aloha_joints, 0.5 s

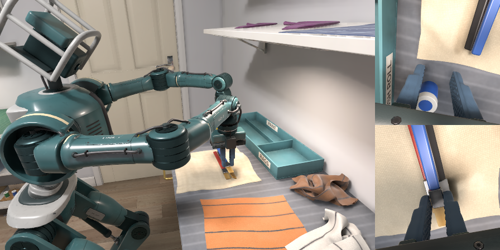R joints 93 19 -92 72 93 -89 -37, 546 -78 47, 0 1 -100, 100 0 0, 17. L joints 97 16 -94 61 94 -88 -45, 593 98 79, 7 0 -100, -100 0 -7, 35. Torso joints 268. Base. Camera 345 -774 498, 9 92 -39, 99 -13 -7
[1.692, 0.279, -1.648, 1.060, 1.649, -1.540, -0.788, 0.32, 1.621, 0.324, -1.614, 1.257, 1.628, -1.548, -0.644, 0.16, 0.268, 0.000, 0.000, 0.000]

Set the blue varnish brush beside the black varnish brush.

[1.692, 0.279, -1.648, 1.060, 1.649, -1.540, -0.788, 0.32, 1.598, 0.316, -1.620, 1.245, 1.612, -1.529, -0.657, 0.14, 0.268, 0.000, 0.000, 0.000]
